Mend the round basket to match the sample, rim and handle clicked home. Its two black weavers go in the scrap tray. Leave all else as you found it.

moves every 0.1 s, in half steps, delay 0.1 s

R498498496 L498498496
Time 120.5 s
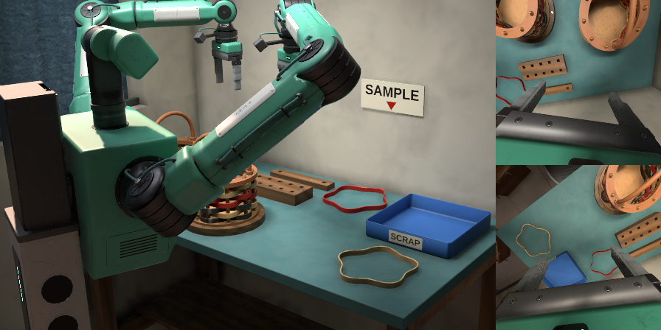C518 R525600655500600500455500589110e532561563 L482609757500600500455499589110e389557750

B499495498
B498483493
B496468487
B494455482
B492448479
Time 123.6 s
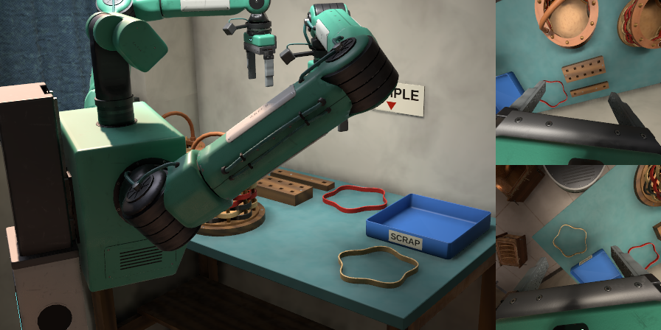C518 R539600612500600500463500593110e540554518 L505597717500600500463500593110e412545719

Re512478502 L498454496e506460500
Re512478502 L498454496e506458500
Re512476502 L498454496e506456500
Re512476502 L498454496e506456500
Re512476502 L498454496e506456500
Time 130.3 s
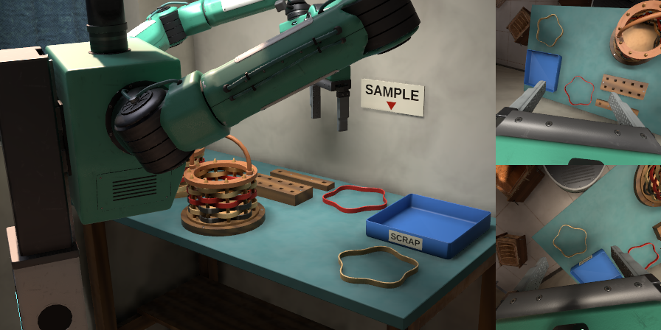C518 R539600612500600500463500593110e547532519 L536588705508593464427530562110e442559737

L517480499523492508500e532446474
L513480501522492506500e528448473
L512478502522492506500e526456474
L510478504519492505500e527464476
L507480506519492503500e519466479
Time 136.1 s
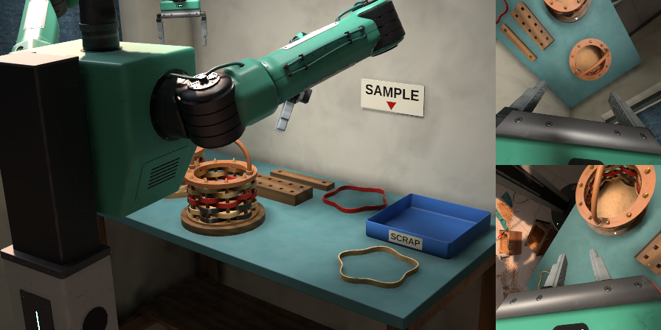C518 R515621675462586466493534594040e562549607 L450578755500600500400500500110e365536721

R518522501483532507500
R516522502483532507500
R516524502482532508500
R514524503482532508500
R512524504483534505500e502522506
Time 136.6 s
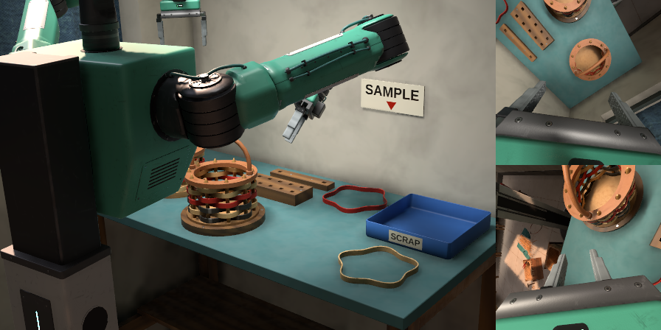C518 R520628677444576467520551584040e565558607 L450578755500600500400500500110e365536721

R510522504483532505500
R506520504483532507500
R504520505482532508500
R500518504483532507500
R496520506483534507500
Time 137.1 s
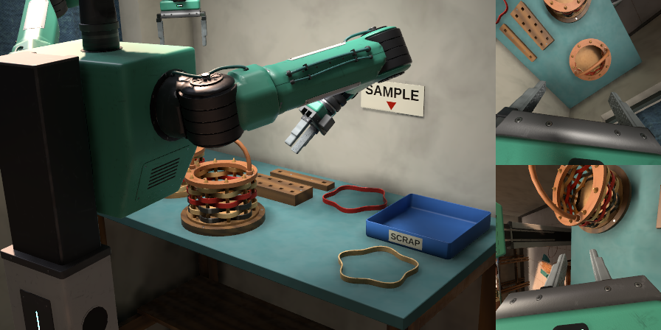C518 R522634679430567474539566565040e566564606 L450578755500600500400500500110e365536721

R491518504483534507500
R487518505483532507500
R485516506482532508500e502516499
R483516505482532508500e502512499
R478516505483532505500
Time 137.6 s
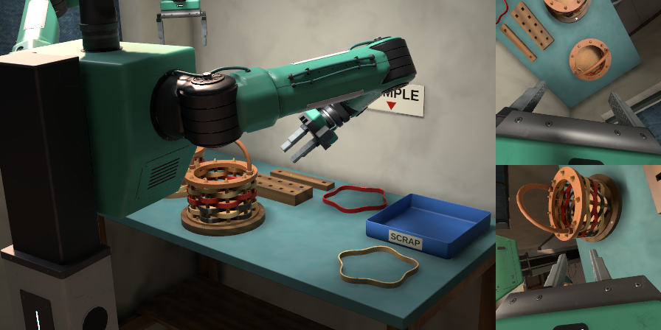C518 R519639681421559485549577541040e568568604 L450578755500600500400500500110e365536721

R474516506483532505500
R470514506483534507500
R468514507483534507500
R469514504482532508500
R470514506482532508500
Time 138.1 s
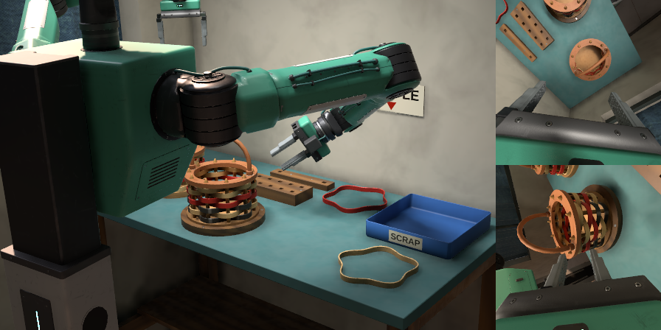C518 R512644683415553501552584511040e570571601 L450578755500600500400500500110e365536721

R472514505483530507500
R482508503491520504500
hold
hold
hold
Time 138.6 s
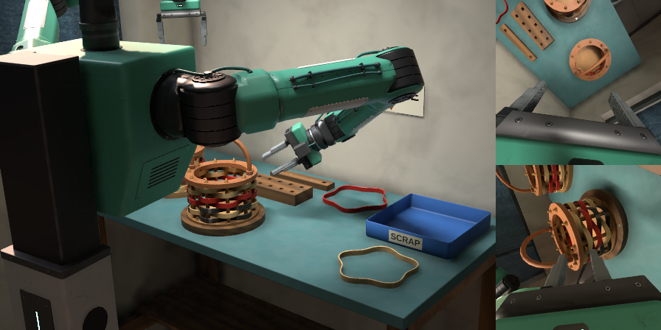C518 R507646684414550511549587494040e571572598 L450578755500600500400500500110e365536721

hold
R498496496
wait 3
R481506501499496498500e490498522
R465514504499494498500
R460514504
